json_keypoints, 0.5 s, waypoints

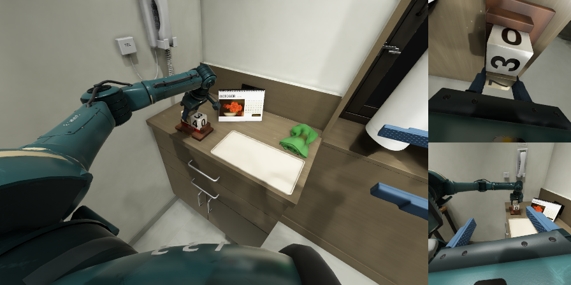R 357 -120 279, 16 98 -7, 97 -14 18, 110. L 589 405 72, 8 47 -88, -98 18 1, 49. Base. Head 27 43. Camera 104 38 455, 66 33 -68, 45 -89 0
{"right": {"points": [338.5, -238.1, 287.8, 294.2, -110.6, 267.7, 420.7, -129.2, 291.1]}, "left": {"points": [580.0, 349.1, 177.7, 555.0, 411.0, 72.1, 623.2, 398.8, 71.6]}, "base": [0.0, 0.0, 0.000], "head": [0.467, 0.744]}

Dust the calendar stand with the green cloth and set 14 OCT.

{"right": {"points": [338.7, -238.6, 287.9, 294.4, -111.1, 267.6, 420.9, -129.7, 291.2]}, "left": {"points": [581.6, 348.4, 170.5, 563.5, 409.7, 65.1, 618.9, 399.6, 64.7]}, "base": [0.4, -0.3, 0.000], "head": [0.466, 0.742]}
